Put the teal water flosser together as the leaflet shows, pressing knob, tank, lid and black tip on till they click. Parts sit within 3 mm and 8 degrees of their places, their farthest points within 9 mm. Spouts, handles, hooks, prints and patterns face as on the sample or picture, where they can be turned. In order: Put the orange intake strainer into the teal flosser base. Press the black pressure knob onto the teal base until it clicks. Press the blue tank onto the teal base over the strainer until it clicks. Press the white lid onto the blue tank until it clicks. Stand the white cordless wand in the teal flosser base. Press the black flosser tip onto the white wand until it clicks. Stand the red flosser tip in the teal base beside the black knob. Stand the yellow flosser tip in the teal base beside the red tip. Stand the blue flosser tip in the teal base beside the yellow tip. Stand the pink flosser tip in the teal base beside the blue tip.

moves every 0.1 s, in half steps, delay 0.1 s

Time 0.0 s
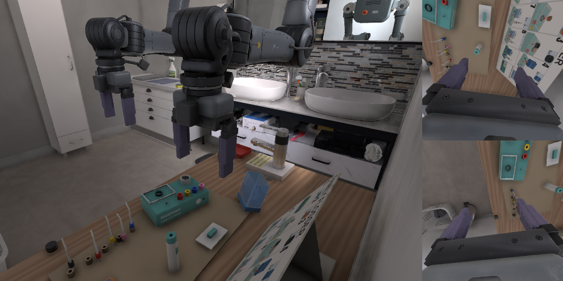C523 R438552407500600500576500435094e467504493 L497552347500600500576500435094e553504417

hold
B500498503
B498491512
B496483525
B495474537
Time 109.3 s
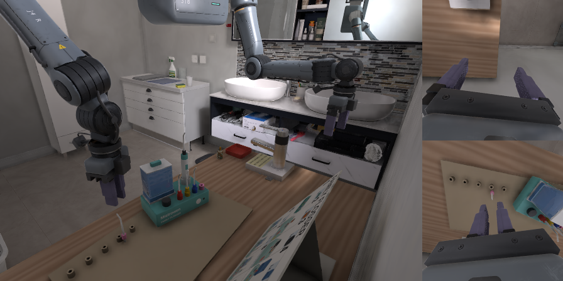C523 R442593370500600500529500596020e393470389 L614577450500600500576500565094e553529516

R500526500500514500500
R500518500500506500500
hold
R500502500500502500500
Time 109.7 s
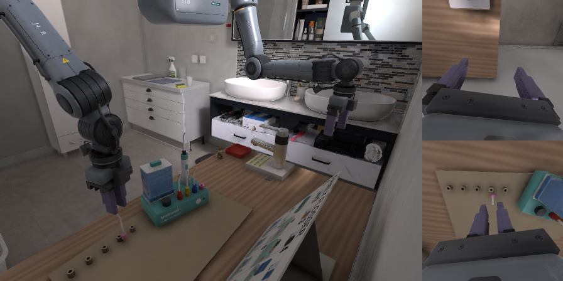C523 R442598370500600500541500591020e395473389 L614577450500600500576500565094e553529516

hold
hold
R502510500500498500500
R502524500
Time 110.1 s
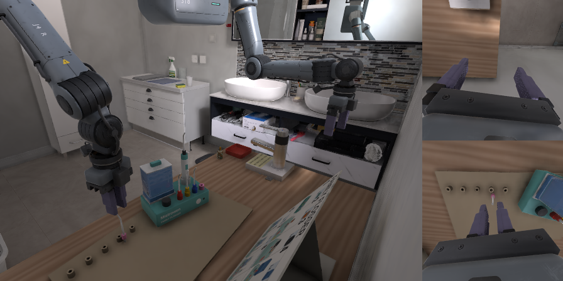C523 R442599370500600500542500591020e396473389 L614577450500600500576500565094e553529516

R502538500
R502544500
R502536500
R500520500500498500480
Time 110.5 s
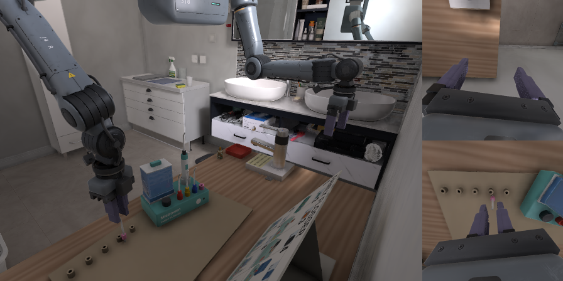C523 R442606370500600500541500591020e399478388 L614577450500600500576500565094e553529516

R498508498
R500504500
hold
hold
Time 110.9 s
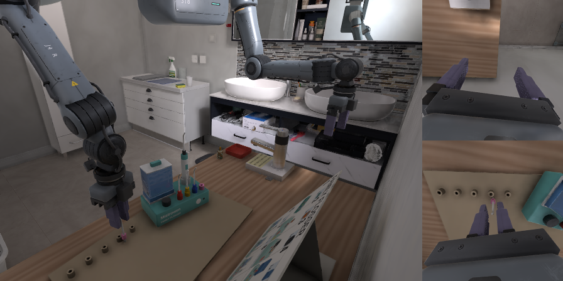C523 R442609370500600500540500591015e401480388 L614577450500600500576500565094e553529516

hold
hold
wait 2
R500492500
R500482500
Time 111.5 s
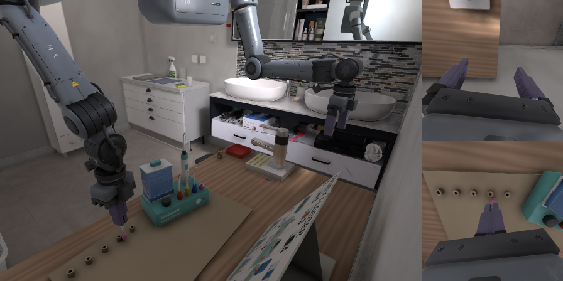C523 R442609370500600500540500591003e401480388 L614577450500600500576500565094e553529516

R500468498500496500500
R500456498500490500500
R498448500500482500500
R500446502500474500500
